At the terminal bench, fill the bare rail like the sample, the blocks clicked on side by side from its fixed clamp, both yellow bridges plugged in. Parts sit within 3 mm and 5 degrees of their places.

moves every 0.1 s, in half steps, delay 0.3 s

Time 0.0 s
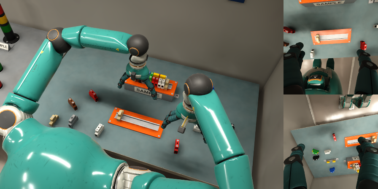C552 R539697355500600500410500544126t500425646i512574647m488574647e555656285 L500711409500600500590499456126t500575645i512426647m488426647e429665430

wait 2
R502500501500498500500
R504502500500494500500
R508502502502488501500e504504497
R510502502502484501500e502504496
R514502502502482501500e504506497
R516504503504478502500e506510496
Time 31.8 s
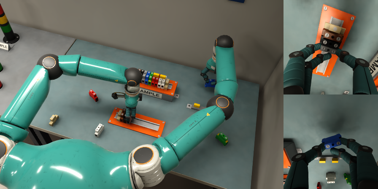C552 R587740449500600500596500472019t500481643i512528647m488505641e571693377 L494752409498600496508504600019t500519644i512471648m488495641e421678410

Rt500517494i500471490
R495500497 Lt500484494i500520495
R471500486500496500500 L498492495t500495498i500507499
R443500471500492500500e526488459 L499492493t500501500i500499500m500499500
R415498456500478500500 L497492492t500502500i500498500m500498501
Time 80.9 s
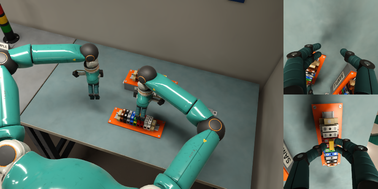C552 R506744404495600492467490406021t500480645i512518646m488518647e562700358 L454740431500600500501500600047t500532645i512468647m488469647e383672407

R614508540504498497500
R614508540
R615508538502500496500
R615508538504500495500
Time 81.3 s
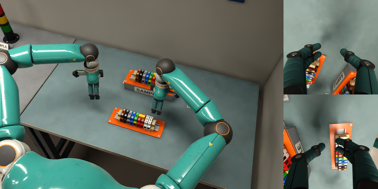C552 R529741412496600493468492406025t500478645i512520646m488520647e568698353 L454740431500600500501500600047t500532645i512468647m488469647e383672407

R612508539
R600510536502498496500
R583510530502498496500
R562514523
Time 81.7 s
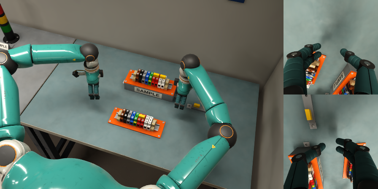C552 R551743420497600494468494406025t500478645i512520646m488520647e569698351 L454739431500600500501500600047t500532645i512468647m488469647e383672407

R542518515
R523512508
R507504503501500498500
hold
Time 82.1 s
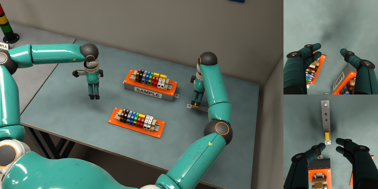C552 R569746425498600495468495405025t500478645i512520646m488520647e566698355 L454739431500600500501500600047t500532645i512468647m488469647e383672407

hold
R500518500
R500534500
R500538500
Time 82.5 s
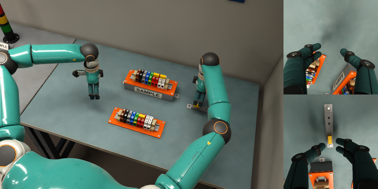C552 R570746426499600495468495405025t500478645i512520646m488520647e566698355 L454739431500600500501500600047t500532645i512468647m488469647e383672407

R497532501t500503500i500497500m500496500
R498528499t500504500i500496500m500495500
R500520500m500495500
R502510501t500504500i500496500m500495500
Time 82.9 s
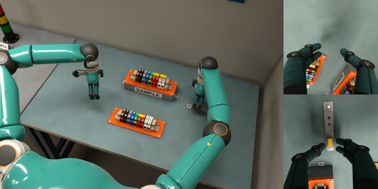C552 R570753426499600495468495405025t500478645i512520646m488520647e566701354 L454740431500600500501500600047t500532645i512468647m488469647e383672407

Rt500504500i500496500m500495500
Rt500504500i500496500m500495500
Rt500504500i500496500m500496500
Rt500504500i500496500m500497500
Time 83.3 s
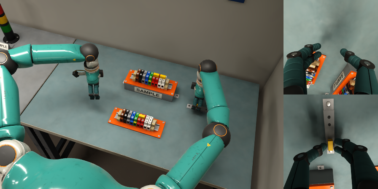C552 R570757426499600495468495405015t500483645i512516646m488515647e567703354 L454740431500600500501500600047t500532645i512468647m488469647e383672407

R498494499t500502499i500499499m500498499
R496470498500502500500t500506497i500496498m500495497
R489442495t500509495i500493497m500492496
R457428482
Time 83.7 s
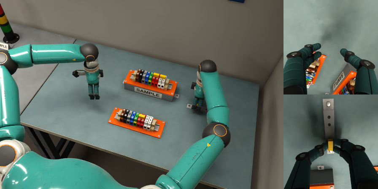C552 R570756426499600495468495405009t500486646i512513647m488512647e567703354 L454739431500600500501500600047t500532645i512468647m488469647e383672407

R423434466t500509496m500492497
R399454455t500509497
R389474450499500502500
R383484448
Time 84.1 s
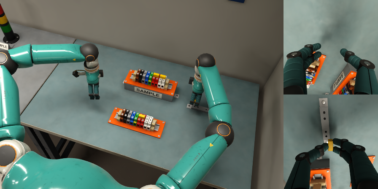C552 R563744423499600496467496406008t500487644i512512646m488511646e568698353 L454740431500600500501500600047t500532645i512468647m488469647e383672407

R383486448
R382488449
R386490451e485482513
R399496455e482472514
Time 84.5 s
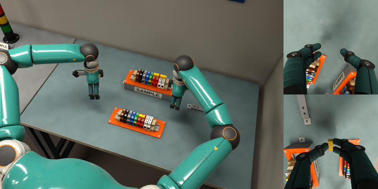C552 R539738412500600496468496405007t500487645i512512646m488511646e571696349 L454740431500600500501500600047t500532645i512468647m488469647e383672407

R419504465e482482516
R454522481e491502509
R487532494
R500524500
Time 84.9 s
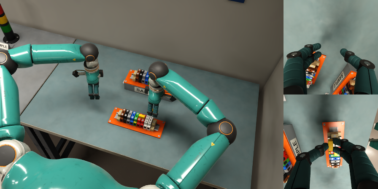C552 R516737403500600496468496405007t500487645i512512646m488511646e568693352 L454739431500600500501500600047t500532645i512468647m488469647e383672407

R502510501499500502500
hold
hold
R500500500
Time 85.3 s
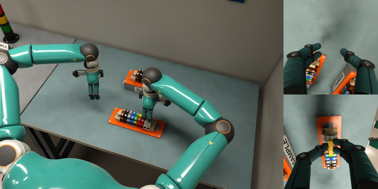C552 R513742401499600495468495406007t500487645i512512646m488511646e567694353 L454739431500600500501500600047t500532645i512468647m488469647e383673407

R500504500502496501500
R499510502502492501500
R499510502
R500510500
R500510500
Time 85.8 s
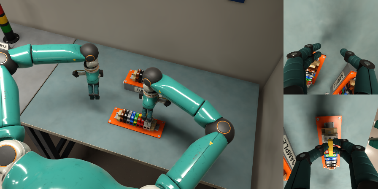C552 R513742401499600496469496405007t500487645i512512646m488511646e567695353 L454739431500600500501500600047t500532645i512468647m488469647e383673407

R500512500
R500512500
R500512500
R500512500
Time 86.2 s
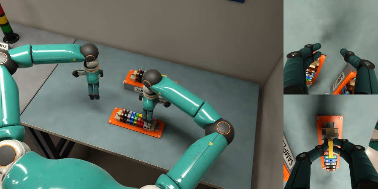C552 R513744401499600496471496404007t500487645i512512646m488511646e567696353 L454739431500600500501500600047t500532645i512468647m488469647e383673407

R500512500
R500500500
hold
hold
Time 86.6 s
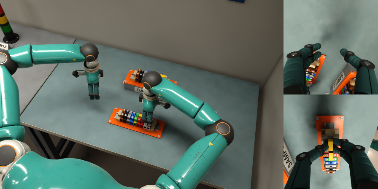C552 R513747401499600496471496404007t500487645i512512646m488511646e568697353 L454739431500600500501500600047t500532645i512468647m488469647e383673407

hold
hold
hold
Rt500508497i500494498m500494498
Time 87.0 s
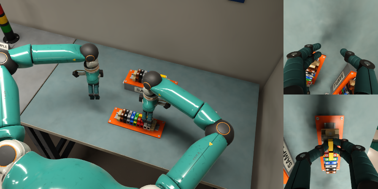C552 R513746401499600496471496404007t500487645i512512646m488511646e568697353 L454740431500600500501500600047t500532645i512468647m488469647e383673407

Rt500503499i500497499m500497499
Rt500499500i500501500m500501500
Rt500498500i500502500m500502500
Rt500498500i500502500m500502500
hold
R500498500t500498500i500502500m500502500
R503476495t500495500i500505500m500507500
R506448487t500495500i500505500
R515428463
R526420435t500497500i500503500m500503500
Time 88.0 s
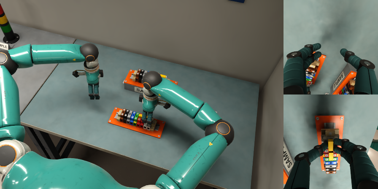C552 R513746401499600496471495404014t500484645i512515646m488514646e568696353 L454740431500600500501500600047t500532645i512468647m488469647e383673407

R531426424t500490500i500510500m500510500
R529438429t500482500i500518500m500518500
R524452445
R517464459i500511500
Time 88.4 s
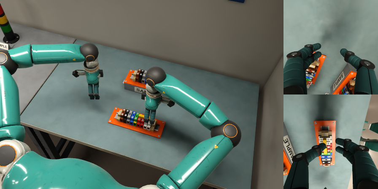C552 R516732393499600496471496404023t500479645i512519646m488520646e572690347 L454740431500600500501500600047t500532645i512468647m488469647e383673407

R508480477
R503494493
hold
hold
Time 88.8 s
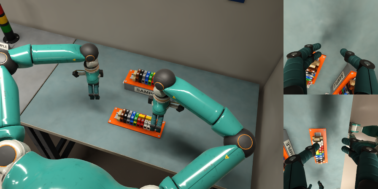C552 R521721380499600497471496404057t500462645i512536646m488537646e578684337 L454739431500600500501500600047t500532645i512468647m488469647e383673407

R500500500
hold
hold
hold
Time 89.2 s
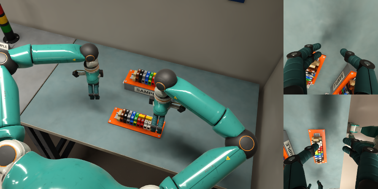C552 R521720379499600496471496404059t500462645i512537646m488537646e578684337 L454740431500600500501500600047t500532645i512468647m488469647e383673407

hold
hold
hold
hold
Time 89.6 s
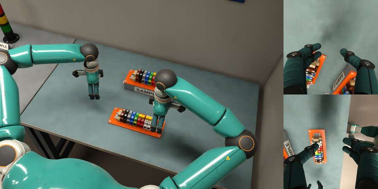C552 R521720379499600496471496404059t500461645i512537646m488537646e578684337 L454739431500600500501500600047t500532645i512468647m488469647e383673407

hold
hold
hold
hold
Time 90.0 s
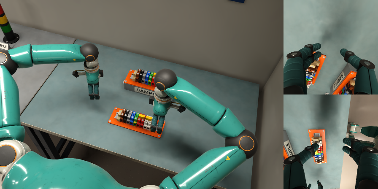C552 R521720379499600496471496404059t500461645i512537646m488537646e578684337 L454739431500600500501500600047t500532645i512468647m488469647e383673407

done
